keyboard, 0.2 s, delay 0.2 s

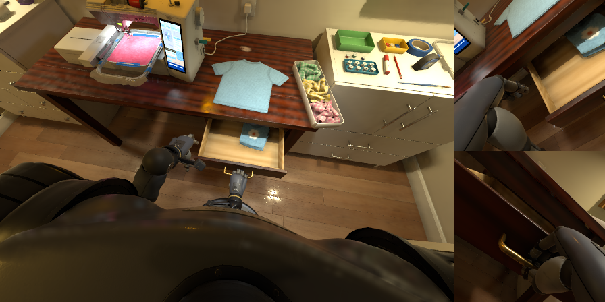R 43 769 216, 10 84 53, 14 -54 83, 0, tips 15 47 122, 19 57 124, 4 56 124, -12 61 121, -28 60 109. L -141 568 245, 0 100 1, -19 1 -98, 96, tips 15 12 123, 21 -106 124, 4 -106 125, -13 -107 122, -28 -104 102. Base. Camera 802, 0 91 42, 100 0 0

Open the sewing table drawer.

R> a3 s16 k1 thumb -1 0 1 middle 0 0 1
